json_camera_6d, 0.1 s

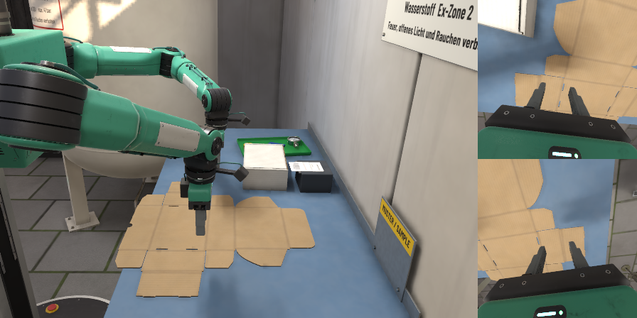R -88 150 903, -4 89 45, 2 45 -89, 48. L -71 16 1237, -2 94 35, 2 35 -94, 48. Base. Camera 647, 2 -92 -40
{"right": {"position": [-0.088, 0.150, 0.903], "rotation": [0.999, 0.022, 0.037, 0.024, 0.447, -0.894], "gripper": 0.048}, "left": {"position": [-0.071, 0.016, 1.237], "rotation": [1.000, 0.015, 0.022, 0.016, 0.347, -0.938], "gripper": 0.048}, "base": [0.000, 0.000, 0.000]}

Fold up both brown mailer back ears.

{"right": {"position": [-0.069, 0.179, 0.942], "rotation": [0.999, 0.015, 0.034, 0.024, 0.455, -0.890], "gripper": 0.048}, "left": {"position": [-0.068, 0.049, 1.264], "rotation": [1.000, 0.011, 0.021, 0.016, 0.337, -0.941], "gripper": 0.048}, "base": [0.000, 0.000, 0.000]}
